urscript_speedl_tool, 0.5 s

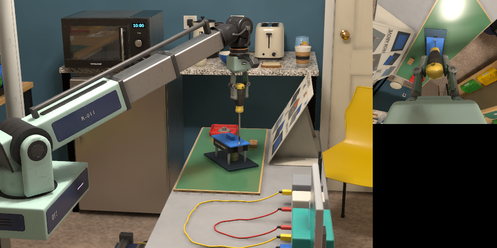R 170 504 2059, 1 100 0, -86 1 -50, 32. Base. Camera 779, -1 28 96, 100 2 0

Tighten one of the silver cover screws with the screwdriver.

speedl(in_tool([-0.002, 0.001, 0.025, 0.00, -0.01, -0.48]), a=5)
rq_move(255)
set_base([0.000, 0.000, 0.000])
